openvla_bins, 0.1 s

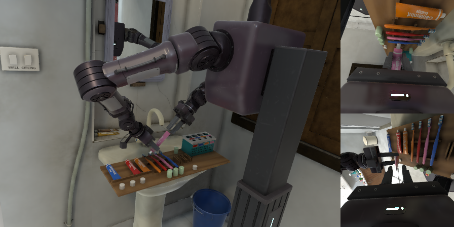R 5 75 1082, -66 73 -18, 50 60 62, 26. L -71 154 1059, 51 60 62, -55 -32 77, 24. Base. Camera 623, 11 -94 -31

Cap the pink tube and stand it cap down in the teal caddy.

126 130 128 129 129 130 60 128 128 128 128 128 128 50 128 128 128
